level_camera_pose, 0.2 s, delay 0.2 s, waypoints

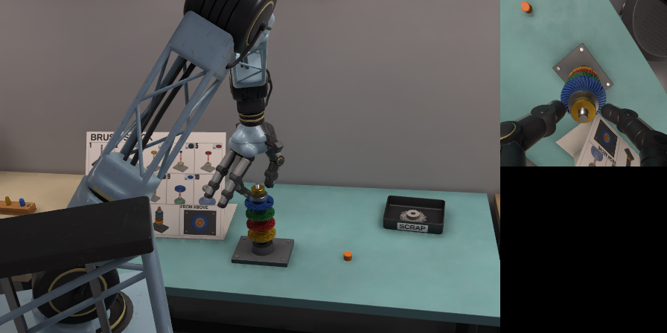R -43 763 1343, 0 100 0, -81 0 -58, 45, tips 0 -35 176, 30 124 157, 0 33 178, -30 124 157. Camera 975, -4 47 88, 100 8 0
R489691586500600500419500442045t500500500i500500500m500500500r500500500

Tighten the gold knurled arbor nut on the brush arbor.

R489691586500600500485500401030t500508500m500492500
